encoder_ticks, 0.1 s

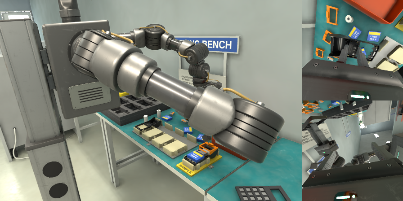R joints 55 54 -93 107 2 38 54, 438 -114 215, 0 100 0, -100 0 0, 110. L joints 92 -10 -115 63 -69 4 -81, 588 -9 132, 16 6 -99, -91 -39 -17, 26. Torso joints 686. Base. Camera -38 -806 553, 38 86 -34, 90 -42 -8
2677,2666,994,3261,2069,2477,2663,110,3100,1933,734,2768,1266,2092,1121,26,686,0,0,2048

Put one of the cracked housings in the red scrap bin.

2677,2668,993,3265,2068,2475,2662,110,3102,1930,734,2772,1263,2092,1121,17,685,31,-1,1986
